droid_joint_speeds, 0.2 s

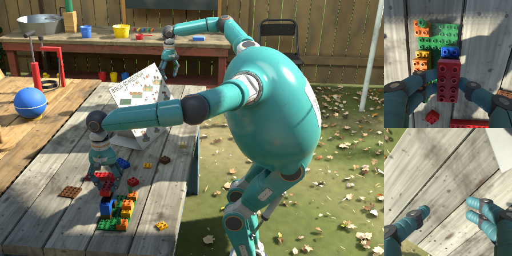R joints 114 93 -94 87 105 -80 -36, 525 -457 150, 1 0 -100, 61 79 1, 54, tips 0 -36 146, 12 35 147, -12 35 146. L joints 75 99 -61 75 -77 82 4, 467 588 108, -4 0 -100, 99 13 -4, 25, tips 0 22 144, 12 -21 146, -12 -21 146. Torso joints 390. Base. Camera -51 1692 887, 18 -88 -43, -98 -21 0

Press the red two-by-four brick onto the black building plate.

[0.00, 0.00, 0.00, 0.00, 0.00, 0.00, 0.00, 0.58, 0.000, 0.000, 0.000, 0.000, 0.000, 0.000, 0.000, 0.000, 0.000, -0.07, -0.03, -0.02, 0.00, 0.00, -0.10, 0.00, 0.92, 0.000, 0.000, 0.000, 0.000, 0.000, 0.000, 0.000, 0.000, 0.000, 0.000, 0.000, 0.000, 0.00]
